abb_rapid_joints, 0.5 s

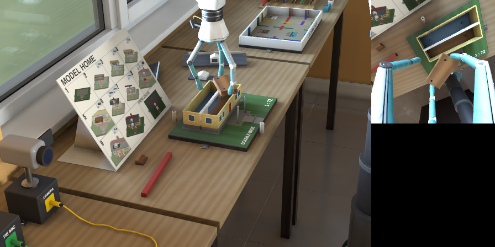R joints 32 83 -49 117 -102 79 50, 339 -370 969, -2 1 -100, -96 29 2, 98, tips 0 -45 199, 54 28 200, -54 28 200. Torso joints 499. Base. Camera 1169 1046 1750, -40 -78 -48, -88 48 -4
MoveAbsJ [32.2,83.4,-48.8,117.4,-102.1,79.3,50.0], vmax, fine, tool0;
g_MoveTo 98.0;
Set_thumb [0.0,-44.7,199.2];
Set_index [53.9,27.8,199.7];
Set_middle [-54.3,27.6,200.1];
Set_torso [498.6];
Set_base [0.0,0.0,0.0];

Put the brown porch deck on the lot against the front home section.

MoveAbsJ [31.7,84.2,-49.1,116.1,-101.2,77.9,48.2], vmax, fine, tool0;
g_MoveTo 83.1;
Set_thumb [0.0,-44.9,199.2];
Set_index [41.0,25.7,199.7];
Set_middle [-41.4,25.8,200.0];
Set_base [-33.9,25.3,-5.1];
